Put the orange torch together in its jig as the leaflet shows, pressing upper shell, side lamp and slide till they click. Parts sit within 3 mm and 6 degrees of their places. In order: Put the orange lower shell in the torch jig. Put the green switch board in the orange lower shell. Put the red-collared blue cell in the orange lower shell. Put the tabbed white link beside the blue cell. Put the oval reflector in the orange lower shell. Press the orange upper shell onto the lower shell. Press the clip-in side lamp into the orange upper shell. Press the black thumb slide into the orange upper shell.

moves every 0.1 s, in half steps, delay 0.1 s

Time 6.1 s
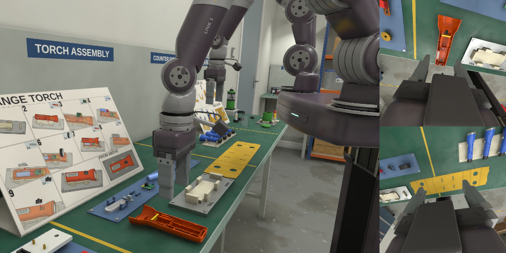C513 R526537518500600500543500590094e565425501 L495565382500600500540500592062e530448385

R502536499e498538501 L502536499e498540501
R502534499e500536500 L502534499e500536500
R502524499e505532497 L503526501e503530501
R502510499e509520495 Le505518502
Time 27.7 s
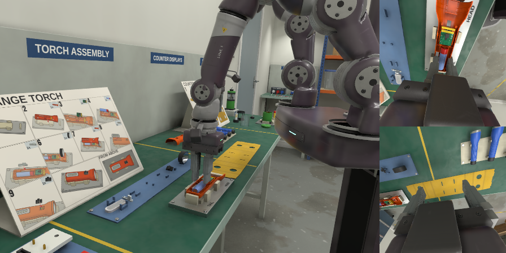C513 R526546519500600500543500590094e566435500 L511575419500600499590500457019e538454410

L502498499
hold
hold
hold
L502508499
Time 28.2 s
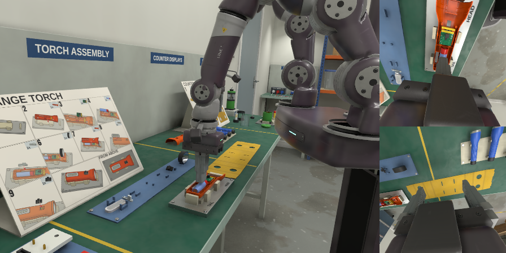C513 R526546519500600500543500590094e566435500 L511575419500600499590500456000e538454410

L500518500503500501500
L500520500
L502518499
hold
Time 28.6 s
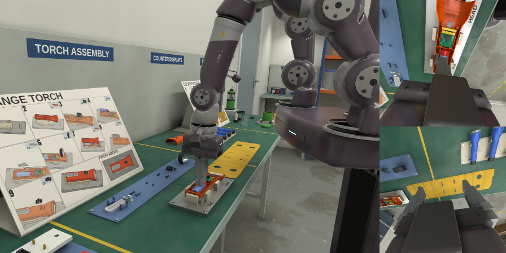C513 R526546519500600500543500590094e566435500 L511577419499600500590501457000e536456410

hold
R499498498
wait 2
L503506498
L502496499
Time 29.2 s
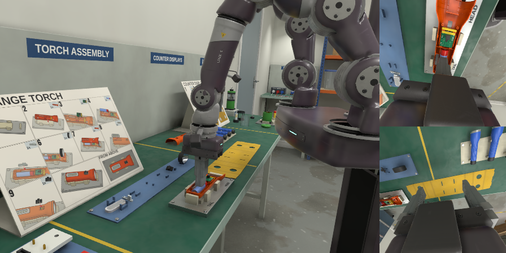C513 R526546519500600500543500591094e566435500 L511578419499600500590501457000e536456410

L492480498499492498500
L476466498500480500500
L448474493500454500500
L421492490500430500519
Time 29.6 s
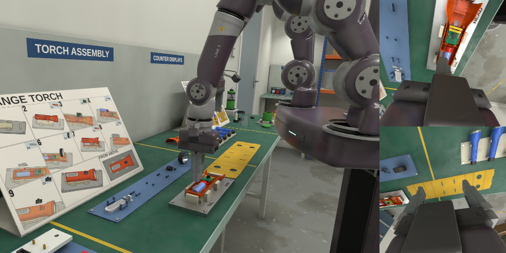C513 R526546519500600500543500591094e566435500 L507573419499600500594501466000e537454409

L404502488500416500500
L399504488500414500500
L399504488500414500500
L401504487498414501500
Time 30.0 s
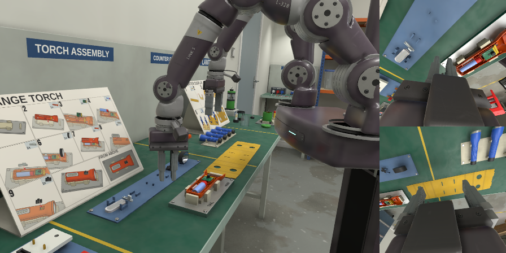C513 R526546519500600500543500591094e566435500 L486574417501600500596499526019e530461407

L402504489498416501500
L406504489500420500500
L431510491501440502500
L460516495499464503500
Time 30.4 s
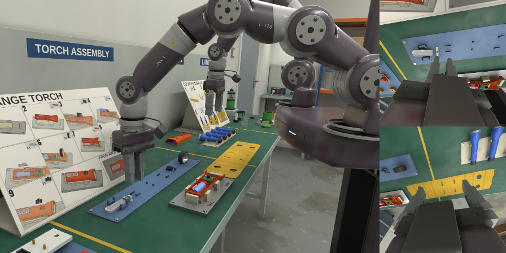C513 R526546519500600500543500590094e566435500 L466575415502600500565499576019e520474405

L483512498499484503500
hold
L502500499
hold
